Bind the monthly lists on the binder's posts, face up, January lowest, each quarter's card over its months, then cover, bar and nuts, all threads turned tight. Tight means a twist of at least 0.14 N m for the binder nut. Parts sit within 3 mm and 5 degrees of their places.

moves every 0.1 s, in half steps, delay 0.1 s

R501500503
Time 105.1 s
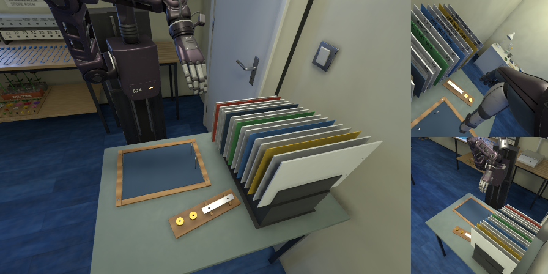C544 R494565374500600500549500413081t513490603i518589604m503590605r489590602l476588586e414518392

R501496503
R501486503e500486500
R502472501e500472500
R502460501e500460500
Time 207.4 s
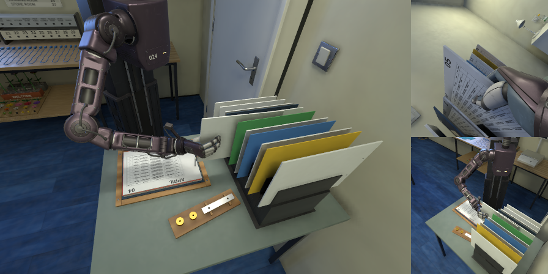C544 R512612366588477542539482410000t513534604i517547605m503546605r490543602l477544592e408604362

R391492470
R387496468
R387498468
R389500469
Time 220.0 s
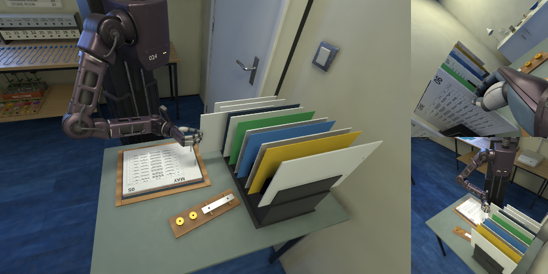C544 R500625384599496516516501401001t512532604i517545605m504546605r489546603l477541591e398608371

R542502509491482481500t500495500i500506500m500506500r500508500l499511500
R555502513489478476500i501505500r500505500
R559504515488476477500l501508500
R557504514488474477500i501501500r500500499
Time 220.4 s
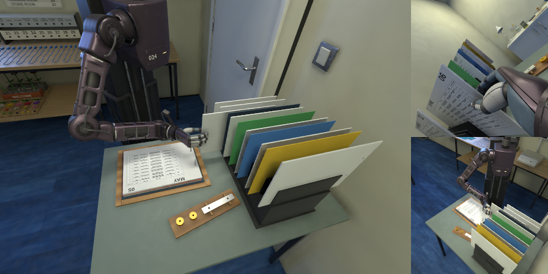C544 R506625386595487527526493404012t512527604i516551605m504552605r489553603l476550591e404610371

R552502512489476480500i501500500
R533500510492486488500
R513500506498494495500
hold
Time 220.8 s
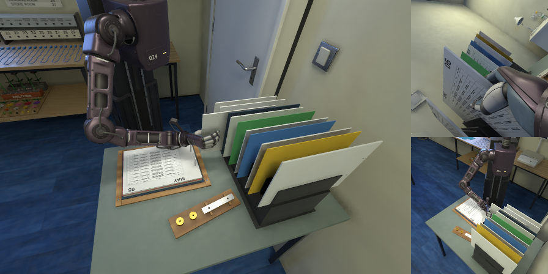C544 R516625388588477542538481410014t512526604i517552605m504552605r489553602l477554591e415612370

hold
hold
R502500501
R504500502t500505500i500495500m500496500r500496500l500496500
hold
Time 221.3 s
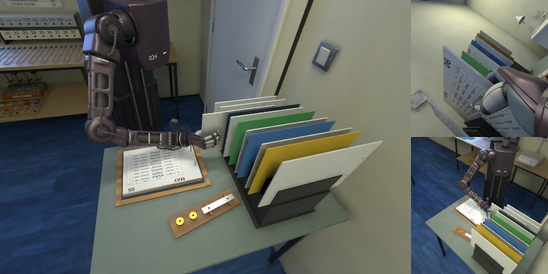C544 R516625388587476542539482410014t512526604i518552605m504552605r489553602l477554591e416612370

R503500503t500505500i500495500m500495500r500495500l500496500
R505500504t500505500i500495500m500495500r500495500l500496500
Rt500504500i500497500m500495500r500495500l500496500
R506500502t500499500i500500499m500495500r500495500l500496500
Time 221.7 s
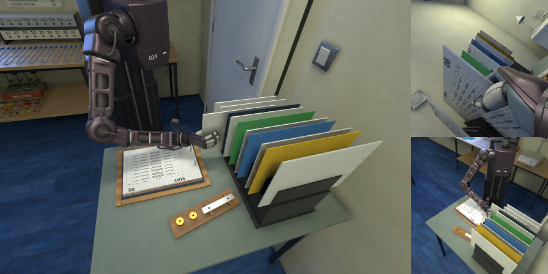C544 R517625389587476542539482410003t512532605i518547606m504546605r489546602l477548591e416612370

Rt500503499i500496499m500500499r500495500l500494500
R506500502t501509497i500493498m500499499
R497482501t502515494i499491497m500498498
R484452497t502515494r501497499
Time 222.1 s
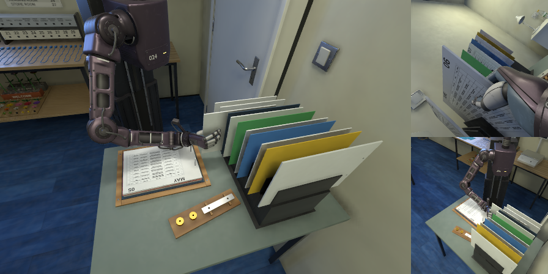C544 R517625389587476542539482410001t513532604i518546606m504545605r489542603l476542591e417612371

R465434491i499491497m500497499e458468466
R451436487m500497499
R434452482
R416472477
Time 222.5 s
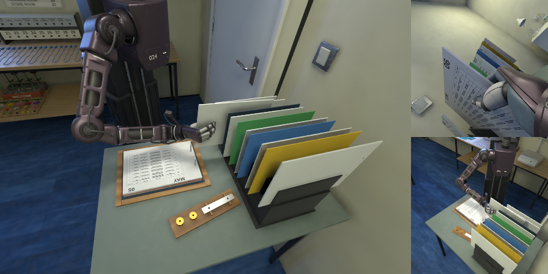C544 R510613386588477542539482410000t513533604i518546606m503545605r489542603l477542591e409607365

R401488472
R393496471
R391498470
R389500469
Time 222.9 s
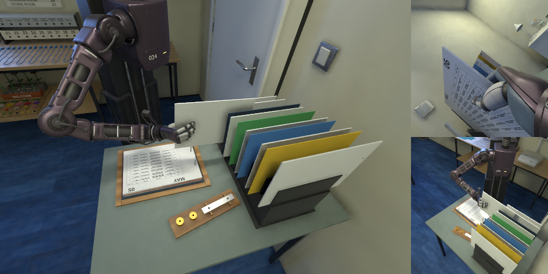C544 R489611380588477542539482410000t513533604i518546606m503545605r489542603l477542591e394595360

R394500469
R399500471503500499500
R413502475511500500500
R431506479518500503500
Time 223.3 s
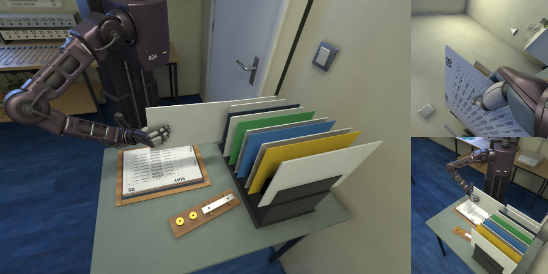C544 R467611374588477542539483409000t513533604i518546606m503544605r489541602l477542591e383581356

R451508483528502506500e474470504
R468510488534502508500
R477510492537502510500
R481508494539502510500
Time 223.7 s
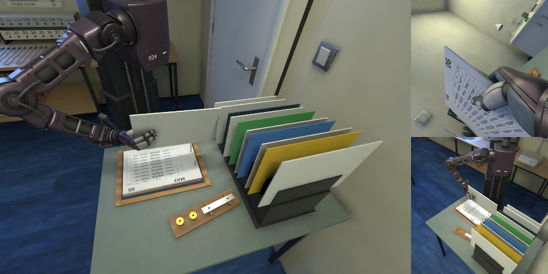C544 R458612370590474536538503408000t513533604i518546606m503544605r489541602l477542591e378574356

R480508491539502510500
R480508491539502510500t500514495i499490496m500499499
R480508491539502510500
R480508491539502510500
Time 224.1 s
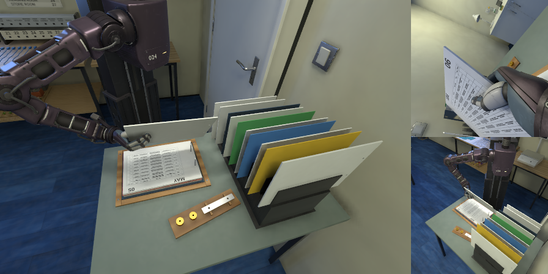C544 R453614368592473527535532412000t512533604i517546606m503545605r489541602l477542591e376568355

R482510492539502510500
R482514492539502510500
R483518495537502510500
R483522493536502511500
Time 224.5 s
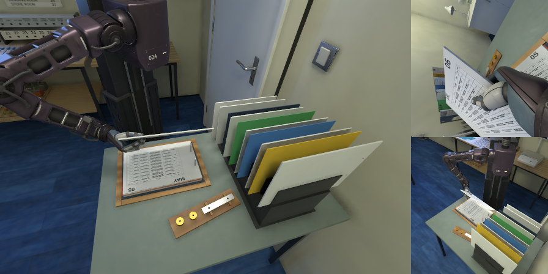C544 R449617366595474518531557424000t512533604i517546606m503545605r489541602l477542591e376562354

R483524493538502512500
R483526493539502510500
R483526493539502510500
R483526493538502512500
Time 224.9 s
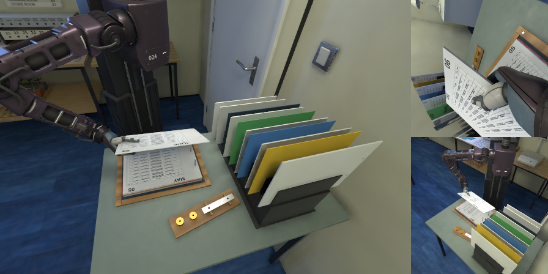C544 R445622364597477510524578442000t512533604i517546606m503545605r489542602l477542591e377558353

R485530494538502512500
R488534497537502510500
R492542499537502510500
R496554498536502511500t501513495r501496498
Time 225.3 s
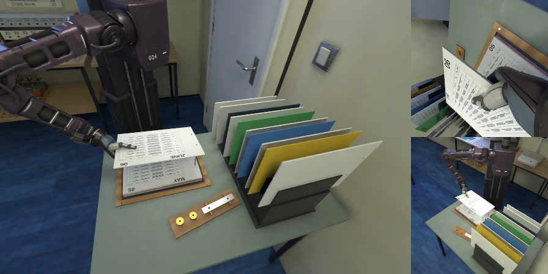C544 R442629362599484503517592465000t512533604i517547606m503545605r489542603l477542591e377555352

R500546500527500507500
R502524501514500504500
hold
hold
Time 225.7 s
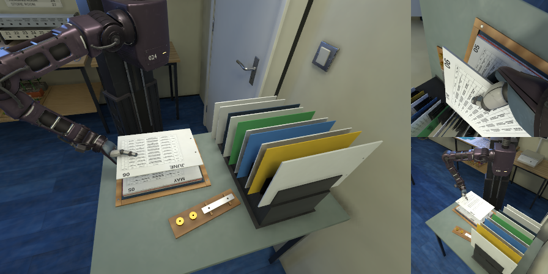C544 R441637362599488501512597480000t512533604i517547606m503545605r490542602l477542591e377559353

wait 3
R502498501
hold
hold
R502508501502502501500
R502516501504502502500
R502514501
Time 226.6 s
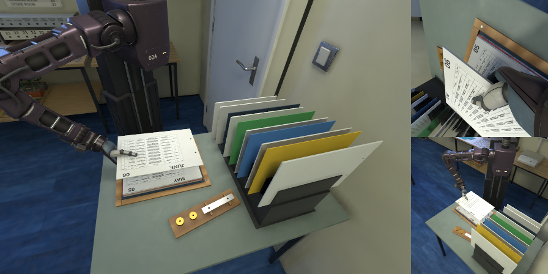C544 R441638362599489500511597480000t512533604i517547606m503545605r490542602l477542591e377559353

hold
R503500503
hold
hold
R501502503
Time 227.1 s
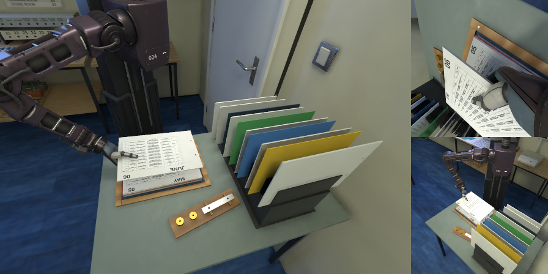C544 R441640362599489500510598481000t512533604i517547606m503545605r490542602l477542591e377560353

R501508503
R502512501
R502514501
R502516501
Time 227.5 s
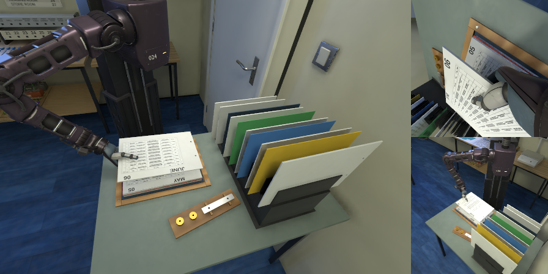C544 R441641362599489500510598481000t512533604i517547606m503545605r490542602l477542591e376562354

R501516503
R502510501
hold
hold
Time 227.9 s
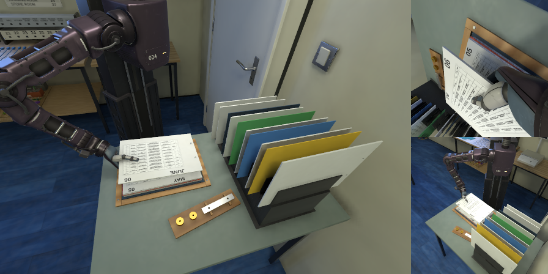C544 R441644362599489500510598481000t512533604i517546606m503545605r490542602l477542591e376565354

hold
R490508498503502512500t500506498i500495498m500499500r500498499
R478516495504502526500t501500500i500499500m500499500r500499500
R466514492505502533500t500498500i500502500m500502500r500502500l500502500
R456508490506502531500t500496500i500504500m500505500r500505500l499504500
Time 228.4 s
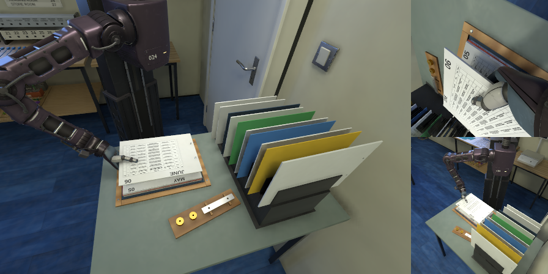C544 R440646361600498499502598482001t512532604i517547606m503545605r489542602l477542591e376563354

R451504487502502529500t500494500i500507499m500507500r500510500l500512500
R449506487498500525500t500496500i500505499m500505500r500509499l500510500
R447506486496500520500r500508499
R448504484495500515500t500499500r500503499l501503500
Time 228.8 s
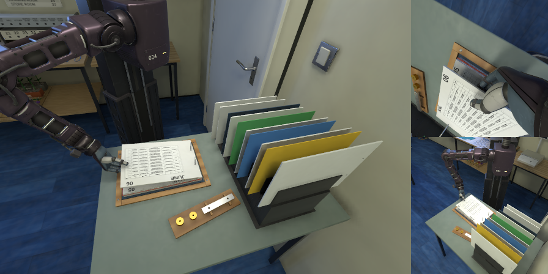C544 R430648359598518498482597484013t513527605i517554606m503552605r489551603l476551591e377555352

R452492486494498508500i501498500r501500500
R459478489490496502500r500498500
R475460493485492495500
R489442495477488492500
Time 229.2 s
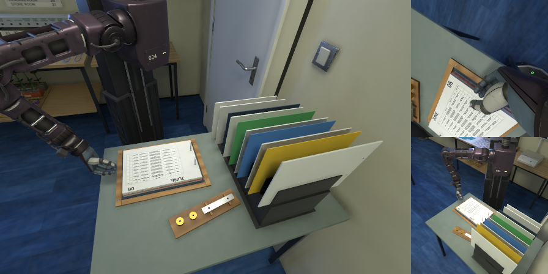C544 R419647356597525498476595480013t513527604i518553605m503552605r490553602l477554591e378550351

R507432490472484490500
R518428479471484487500
R531434459471484487500
R542442440472486488500
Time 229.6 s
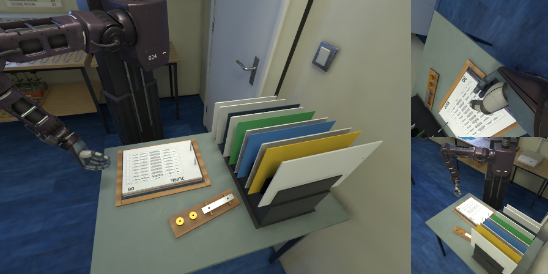C544 R419634353598518504485591461013t513527604i518552605m503552605r489552602l477554591e380541350

R551448424474486489500
R554450415476486490500
R556452411476486490500
R556454411474488489500
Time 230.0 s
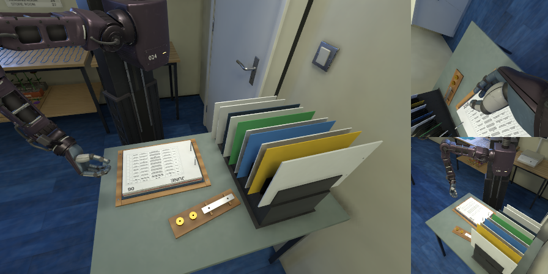C544 R428623339599512512496583444013t513527604i518552605m503552605r489552602l477554591e383533350

R556454411474488489500
R556452411475488491500
R556452411475488491500
R556452411475488491500
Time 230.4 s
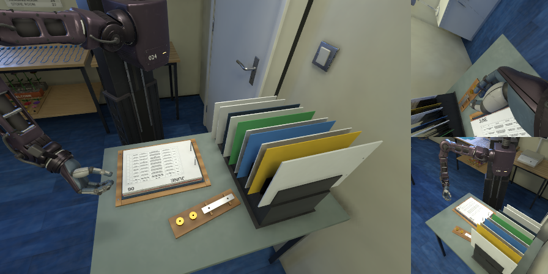C544 R439613320598508519508571430013t513527604i518552605m503552605r489552602l477554591e383532350

R557456418476488490500
R563460429476490490500
R572470455475494491500
R584480482477498492500
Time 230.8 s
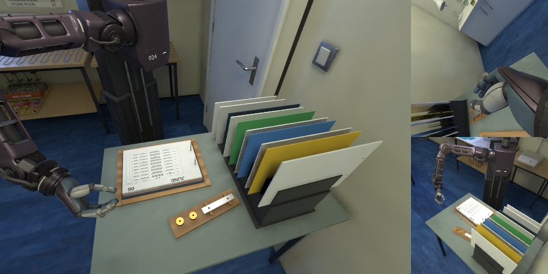C544 R451604303596505527519557420013t513527604i518552605m503552605r489552602l477554591e383539348

R596490511478502490500
R604498532478504490500
R610502543478506490500
R611504546479506493500
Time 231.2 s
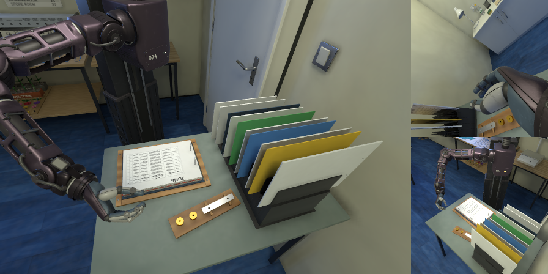C544 R470601303596503526522542412013t513527604i518552605m503552605r489552602l477554591e381554349

R611504546479506493500
R611504546478504490500
R611504546478504490500e582652551
R612504544478504490500
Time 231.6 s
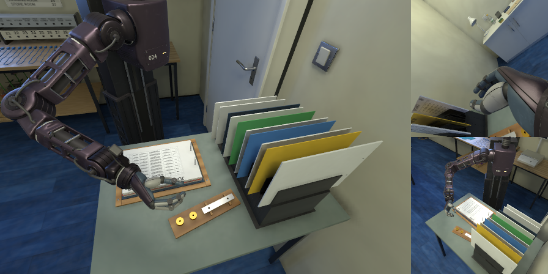C544 R492602310598501522521527406013t513527604i518552605m503552605r489552602l477554591e387585356

R611506541478506490500
R610508539479506493500
R610512539477506492500
R604512536480506491500
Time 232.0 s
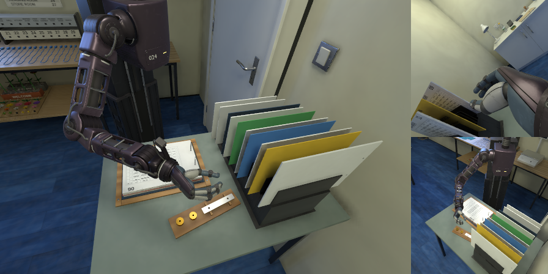C544 R514603318598499518518511402013t513527604i518552605m503552605r489552602l477554591e409608366

R568508525487504494500
R526502511
hold
hold
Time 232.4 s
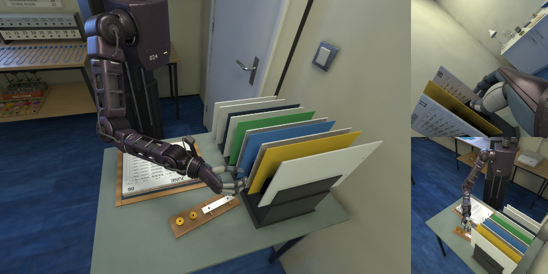C544 R529605323599497516516501401013t513527604i518552605m503552605r489552602l477554591e425614373

hold
hold
hold
hold
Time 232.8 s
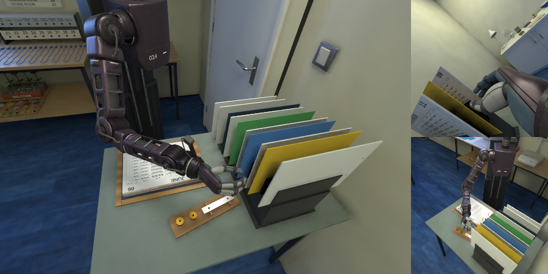C544 R528605323599497516516501401013t513527604i518552605m503552605r489552602l477554591e425614373

hold
R521498511
R545498517
R558498521
R555500519
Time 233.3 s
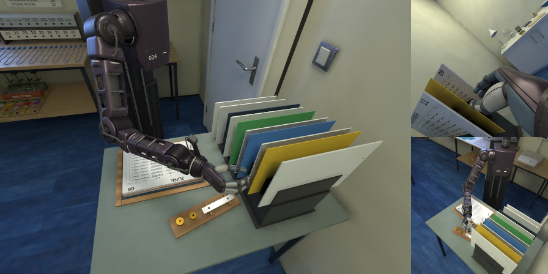C544 R532605324599496516516501401013t513527604i518552605m503552605r489552602l477554591e429614374

R533500514
R512498507
hold
hold
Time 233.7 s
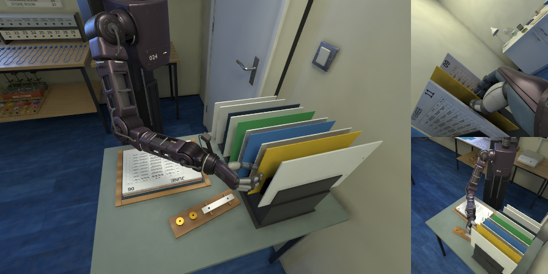C544 R540605326599497516516501401013t513527604i518552605m503552605r489552602l477554591e436614376

hold
Rt500505500i500495500m500496500r500496500l500496500
R503500503
Rt500505500i500494500m500495500r500495500l500496500
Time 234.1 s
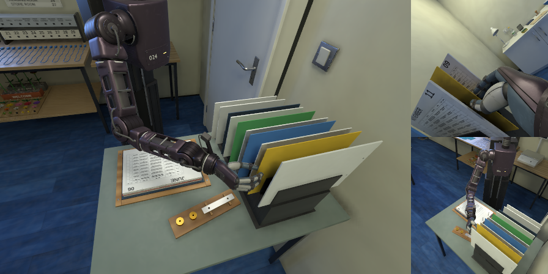C544 R540605326599497516516501401009t513528605i518550606m503550605r489551602l477552591e436614376

R504498502t500505500i500494500m500495500r500495500l500496500
R501498503t500505500i500494500m500495500r500495500l500496500
R499498502t500505500m500495500r500495500l500496500
R497498503t500505498i499496498m500500499r500494500l500493500
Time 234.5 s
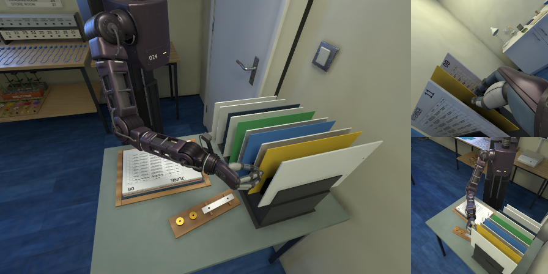C544 R540605326599497516516501401000t513533605i518545606m503545605r489545602l477547592e437614376

R491498500t501513494i499493497m501499498r501498499
R470498494t503521490i499490495m501497497r501496498
R445500485t503522490m501496498r501495498
R430498481498500499500t503520491i498489495r501496498
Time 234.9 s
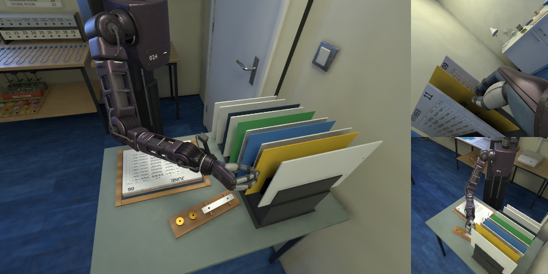C544 R536605325599497516516501401000t513534604i519544605m504545604r489544603l477541592e434614376

R427498482
R429498482r501495498
R435498485r501496498
R458498491
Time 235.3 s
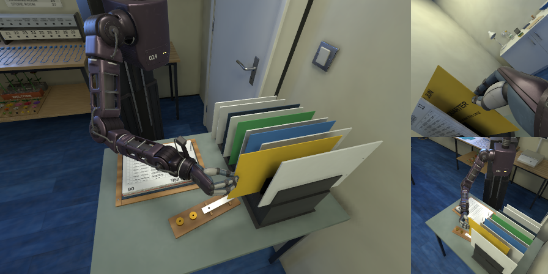C544 R522605321599497516516500401000t512534604i516544605m504545604r489544603l477541592e420613372

hold
hold
hold
R501500503
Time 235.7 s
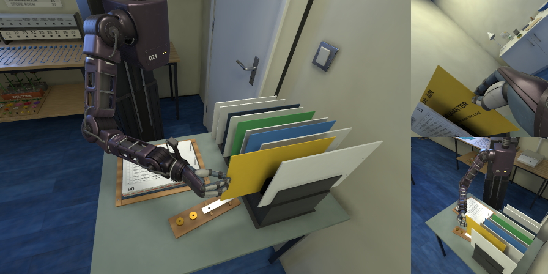C544 R518605320599496516516500401000t512534604i516544605m504545604r490544602l477541592e415612371

Rt502515494i500491497m500497499r500497499
R499500502t501505498i500497499m500499499r500499500
R497500501t500499500i500501500m500501500r500501500l500501500
Rt500497500i500503500m500503500r500503500l500503500
R501498503500498500500t500496500i500505500m500505500r500505500l499505500
R521500507495490491500t500494500i500508499m500507500r500508500l500512500
